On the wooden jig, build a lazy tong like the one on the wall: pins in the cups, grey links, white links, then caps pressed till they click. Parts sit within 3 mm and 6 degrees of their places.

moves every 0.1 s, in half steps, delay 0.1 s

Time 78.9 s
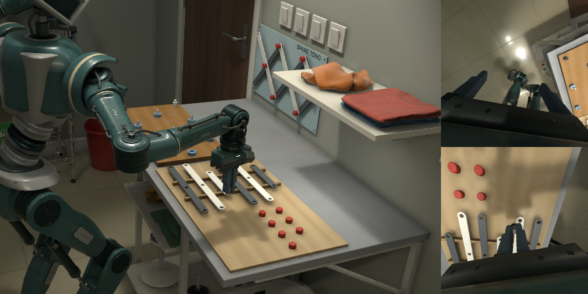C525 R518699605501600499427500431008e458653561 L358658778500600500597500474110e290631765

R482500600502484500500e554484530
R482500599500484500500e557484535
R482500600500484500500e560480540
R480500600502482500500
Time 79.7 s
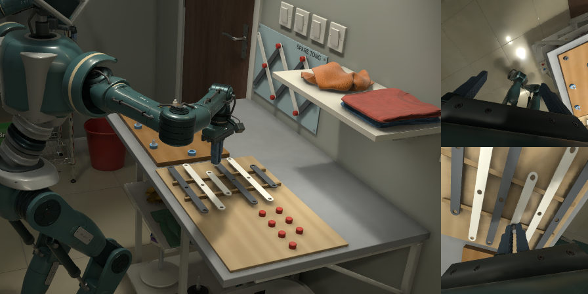C525 R509699650501600499447500415008e484641579 L358658778500600500597500474110e290630765

R464500596502484500500
R457498592502484500500
R452500587502484500500
R451504581500486500500e530474586
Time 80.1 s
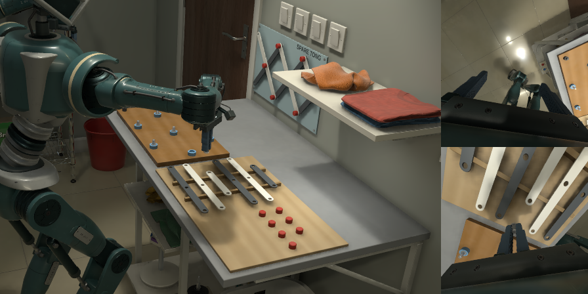C525 R501699672501600500459500409008e495634597 L358658779500600500597500474110e290630765

R455510575500492500500e524476586
R468516554502496500500
R484522525
R496514507
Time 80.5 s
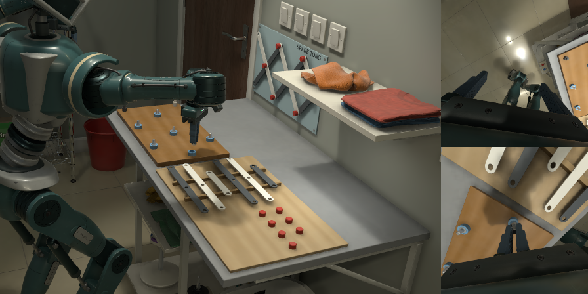C525 R491702688501600500466500406008e500630615 L358658779500600500597500474110e290631765

R500506502500500500500
hold
hold
hold
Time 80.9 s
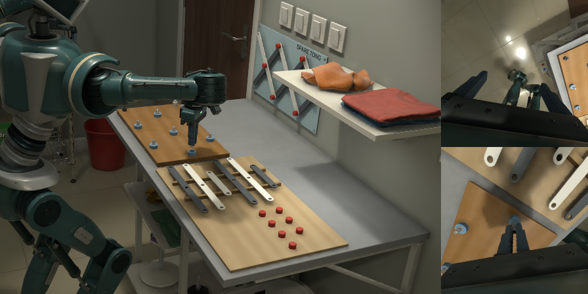C525 R490704689501600500466501406008e501630616 L358658778500600500597500474110e290631765

hold
R500512500
R500524498
R500528498
R500524500
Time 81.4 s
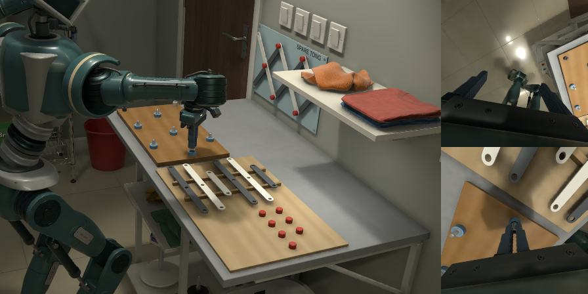C525 R490707688501600500466500406008e501631617 L358658779500600500597500474110e290631765

R500514500
hold
hold
R500500500500500500511
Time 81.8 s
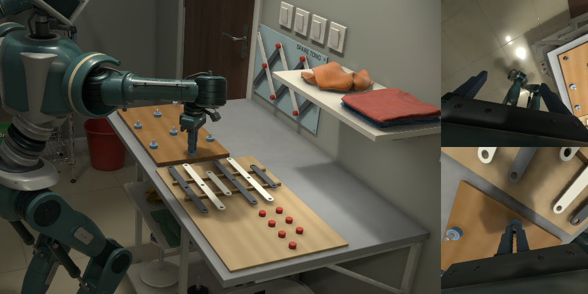C525 R490710688501600500466501406008e501632617 L358658778500600500597500474110e290631765

hold
hold
hold
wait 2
R500478498500504500517
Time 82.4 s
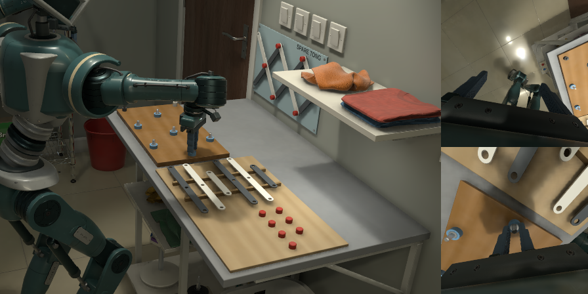C525 R490710688501600500466501406019e501632617 L358658779500600500597500474110e290631765

R500456490500510500500
R496460464498520500500
R492474438498528500500
R492486424500532500500
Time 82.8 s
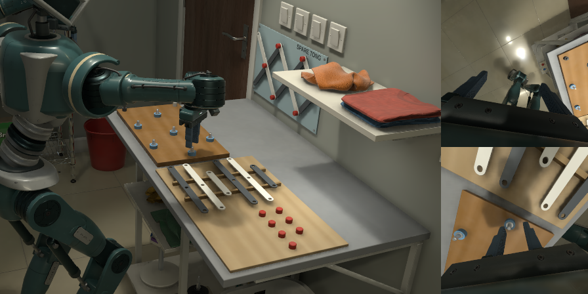C525 R490702683501600500455500411036e500631612 L358658779500600500597500474110e290631765

R492494422500532500500
R492498422500532500500
R492500422500532500500
R492500422500532502500
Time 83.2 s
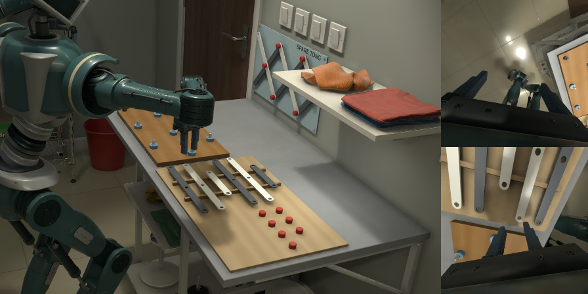C525 R488701665501600500434501425036e493636593 L358658779500600500597500474110e290631765

R492500422500532502500
R493502420498532500500
R492502424498532500500e426540432
R493508426500532500500e418544439
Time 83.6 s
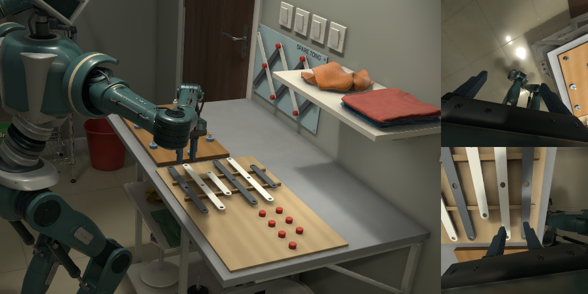C525 R487701647501600500418501443036e479643575 L358658778500600500597500474110e290631765

R494516433500528500500e422532450
R495524453498516500500e446520468
R499526479
R501518494
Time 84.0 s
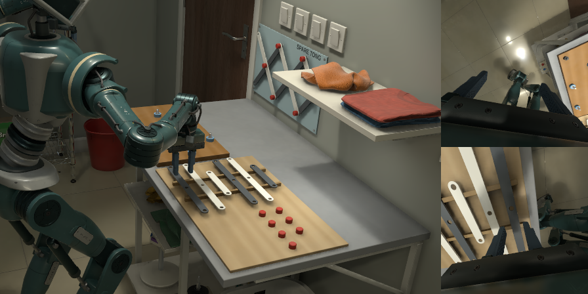C525 R486705635501600500409501458036e463651563 L358658778500600500597500474110e290630765

R500506500500500502500
hold
hold
hold
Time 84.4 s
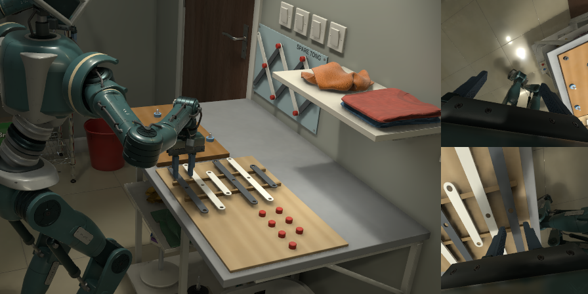C525 R486707635500600500409500458036e463651563 L358658778500600500597500474110e290630765

R502516499
R502530499500502500500
R500532498
R500528500
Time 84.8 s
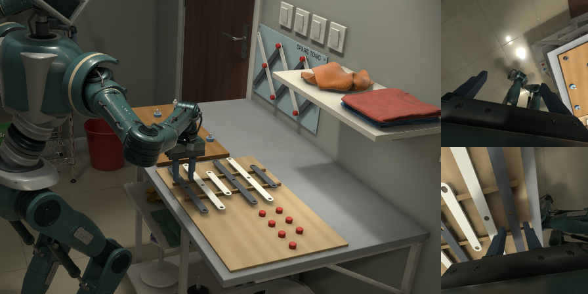C525 R486711635500600500409500459036e463650563 L358658778500600500597500474110e290630765

R500516500
R500504500
hold
hold
R500500500500500500464
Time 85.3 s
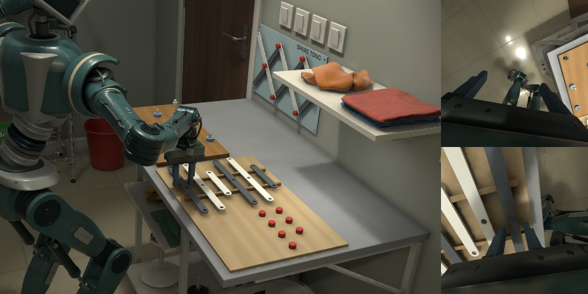C525 R486714635500600500409500459036e464649563 L358658778500600500597500474110e290630765

hold
hold
hold
hold
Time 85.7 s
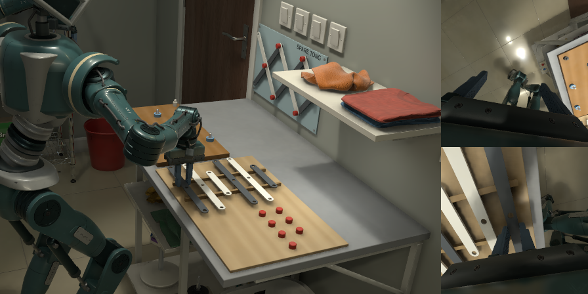C525 R486714635500600500409500459021e464650563 L358658778500600500597500474110e290630765

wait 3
R500472502
R497448512500498500500
R488446540500492500500e541496526
R478456571498486500500e581480555
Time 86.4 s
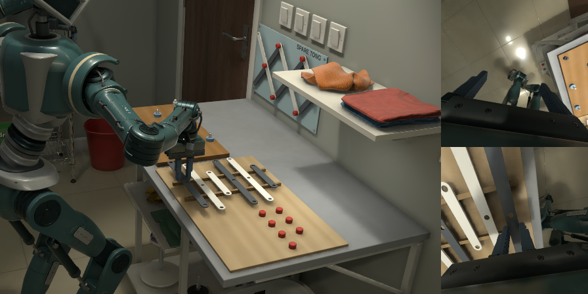C525 R486708636500600500409500458021e464649564 L358658778500600500597500474110e290630765

R474474590498482500500
R472492598500480500500
R472500598502480500500
R472500598501482502500
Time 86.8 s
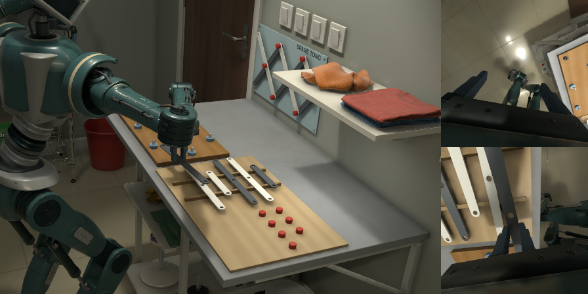C525 R480702655501600499415500447021e485641580 L358658778500600500597500474110e290631765

R471500600502482500500
R471502600500480500500e550454632
R471500600500480500500e534458632
R473500601502480500500e518470628
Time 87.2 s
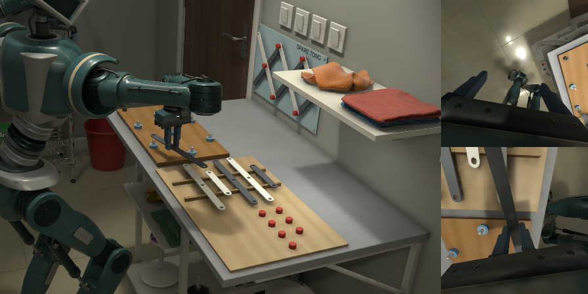C525 R473702677501600499424500435021e499630608 L358658778500600500597500474110e290630765

R473500601502480500500
R473500601502480500500
R471500600502480500500
R473500601502480500500
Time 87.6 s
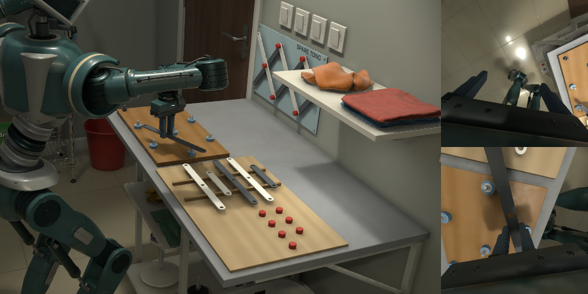C525 R467702699501600499435500424021e501626636 L358658778500600500597500474110e290631765

R473500601500480500500
R473500601500482500500e471500594
R471500600502482500500e463502592
R471500600502480500500e458510587
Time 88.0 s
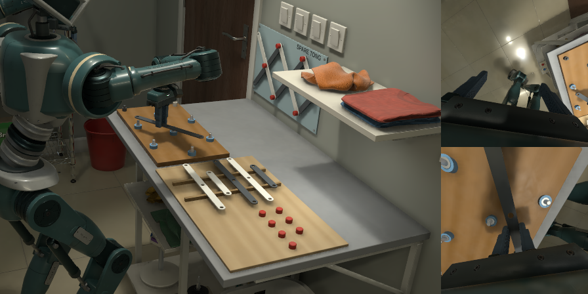C525 R460702722500600499447499415021e496626659 L358658779500600500597500474110e290630765

R473500601502480500500e453514583
R473500601502480500500
R473500602502480499500
R473500601500480498500
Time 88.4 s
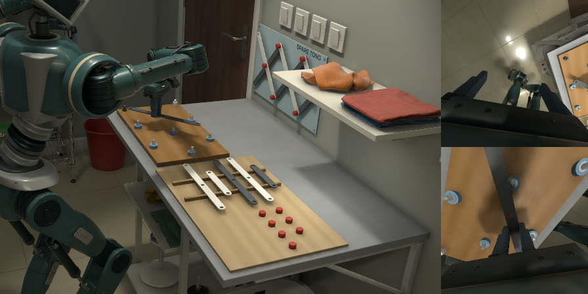C525 R453702744500600499461499408021e485629678 L358658779500600500597500474110e290631765

R476502597500484498500
R478506591502488499500
R484512566
R493516535
